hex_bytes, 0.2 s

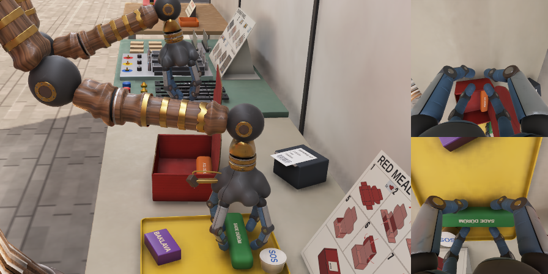R 95 674 956, 0 100 0, 65 0 76, 79, tips 0 -50 179, 48 0 179, 0 49 178, -49 0 179. L -49 527 1515, 21 98 0, 68 -15 72, 36, tips 0 28 179, 28 0 179, 0 -28 179, -28 0 179. Base. Camera 705, 1 41 91, 100 -3 0

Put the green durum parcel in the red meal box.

8008008008008008009B58008008007FB8008018007E4806824800800800800800800800800D01800800800800800800800800800800800800800800800
